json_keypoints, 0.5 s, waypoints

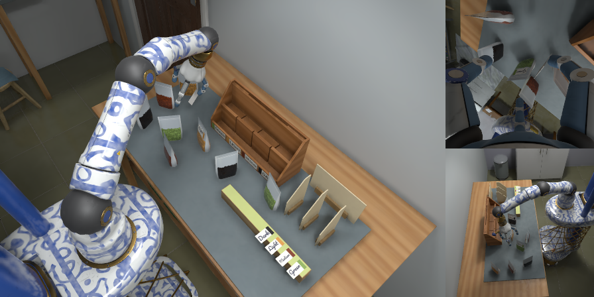R 569 305 214, -23 30 -93, -2 -95 -30, 110, tips 0 -59 147, 52 30 146, -62 36 147. Base. Camera 47 -488 1078, 41 46 -79, 74 -67 0
{"arm": {"points": [595.9, 268.6, 324.9, 570.0, 366.8, 233.6, 567.4, 242.6, 193.9], "thumb": [0.0, -58.8, 146.7], "index": [51.7, 29.6, 146.3], "middle": [-61.7, 35.7, 146.9]}, "base": [0.0, 0.0, 0.000]}

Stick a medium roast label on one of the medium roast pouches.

{"arm": {"points": [595.4, 268.6, 324.5, 569.4, 364.0, 232.2, 567.0, 245.2, 194.3], "thumb": [0.0, -58.4, 146.8], "index": [50.6, 29.6, 147.3], "middle": [-54.3, 31.0, 146.9]}, "base": [27.4, 39.1, 0.000]}
